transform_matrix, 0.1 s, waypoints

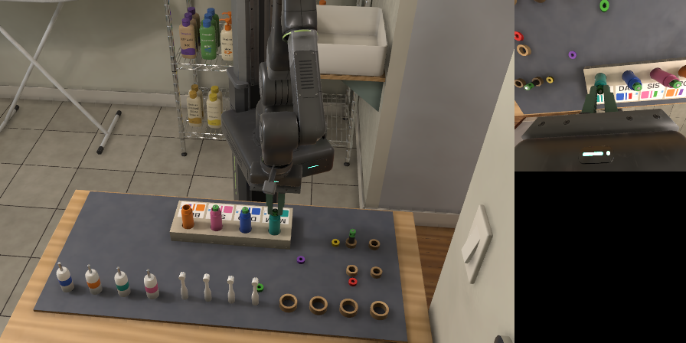R 414 -153 115, 0 0 -100, -43 -90 0, 12. Base. Camera 1273 -495 1026, -72 25 -65, 33 94 0
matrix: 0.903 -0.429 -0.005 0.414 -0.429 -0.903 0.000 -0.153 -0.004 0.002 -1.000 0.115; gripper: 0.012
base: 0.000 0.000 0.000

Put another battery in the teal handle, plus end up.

matrix: 0.908 -0.420 -0.005 0.415 -0.420 -0.908 0.000 -0.153 -0.004 0.002 -1.000 0.113; gripper: 0.036
